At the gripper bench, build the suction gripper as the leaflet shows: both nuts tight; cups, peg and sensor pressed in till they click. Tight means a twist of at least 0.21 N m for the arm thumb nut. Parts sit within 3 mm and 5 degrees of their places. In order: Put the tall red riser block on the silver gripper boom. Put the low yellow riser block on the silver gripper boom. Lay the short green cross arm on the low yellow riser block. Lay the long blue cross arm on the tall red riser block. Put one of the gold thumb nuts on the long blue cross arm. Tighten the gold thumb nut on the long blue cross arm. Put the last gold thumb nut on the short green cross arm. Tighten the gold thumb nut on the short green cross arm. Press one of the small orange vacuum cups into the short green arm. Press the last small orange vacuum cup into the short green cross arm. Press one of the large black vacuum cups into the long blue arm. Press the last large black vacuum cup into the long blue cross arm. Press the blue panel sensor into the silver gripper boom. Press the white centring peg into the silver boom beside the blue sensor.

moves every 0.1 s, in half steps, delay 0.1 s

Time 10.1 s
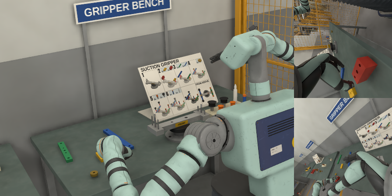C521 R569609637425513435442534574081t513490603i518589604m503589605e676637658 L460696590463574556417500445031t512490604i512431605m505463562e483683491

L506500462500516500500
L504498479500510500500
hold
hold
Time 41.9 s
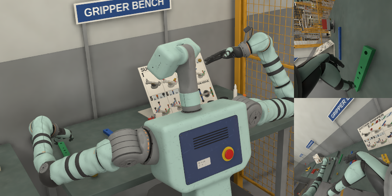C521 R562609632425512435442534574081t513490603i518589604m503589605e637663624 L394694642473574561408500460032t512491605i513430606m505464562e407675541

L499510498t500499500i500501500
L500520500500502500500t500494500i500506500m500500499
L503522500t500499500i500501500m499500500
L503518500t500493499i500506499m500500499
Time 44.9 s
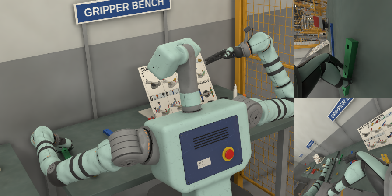C521 R563609632425512435442534574081t513490603i518589604m503589605e637663624 L392708647474574562408500461014t512479605i513442606m505464563e412679548

Lt501496498i501504498m500500499
Lt501491497i501509497m500500497
Lt501487496i502512496
Lm500500497
Lt501486497i502513497m500500497
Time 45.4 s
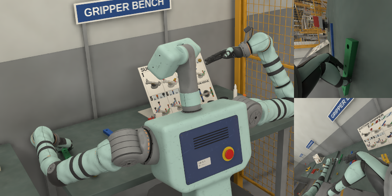C521 R562609632425512435442534574081t513490603i518589604m503589605e637663624 L392708647474574562408500461013t513478604i513443605m505463559e412679548

hold
Lm500500497
Lt501487496
L500494497
L500484497m500500498
L500472497
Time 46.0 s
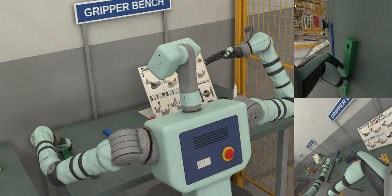C521 R562609632425512435442534574081t513490603i518589604m503589605e637663624 L392707647474574562408500461013t513478604i513443605m505463555e412679548

L500460497
L503450498m500499498
L503454498
L500464497
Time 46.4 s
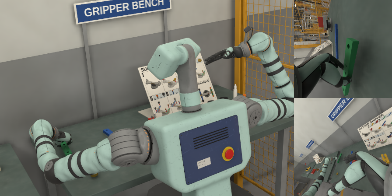C521 R562609632425512435442534574081t513490603i518589604m503589605e637663624 L393699647474574562408500461013t513478604i513443605m505463553e410676547

L499480498
hold
L502494499
hold
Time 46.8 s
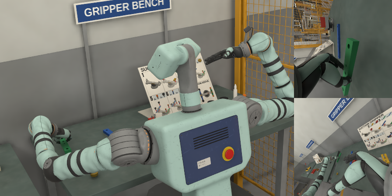C521 R562609632425512435442534574081t513490603i518589604m503589605e637663624 L392696647474574562408500462013t513478604i513443605m505462553e409674548

hold
hold
B499497500
B494487500
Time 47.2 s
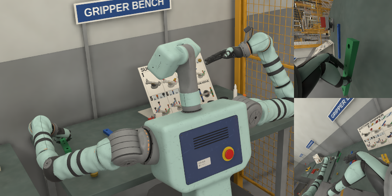C521 R562609632425513435442534574081t513490603i518589604m503589605e637663624 L393696647474574562408500462013t513478604i513443605m505462553e409674548

B488474499
L513488497 B483462499
B479454498
B476449498
